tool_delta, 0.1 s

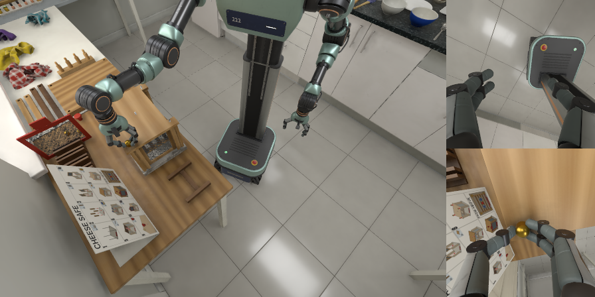R -380 695 441, 1 100 0, 87 -1 49, 14, tips 0 -15 144, 12 16 146, -12 16 146. L 381 1003 711, 0 100 0, -92 0 39, 90, tips 0 54 145, 12 -53 147, -12 -53 147. Base. Camera 1734, -2 86 51, 100 2 0

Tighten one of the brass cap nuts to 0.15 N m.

R501500499500500556486t500514495i500488496m500488496 L500500500500500500501t500500501i500500500m500500500 B500500500
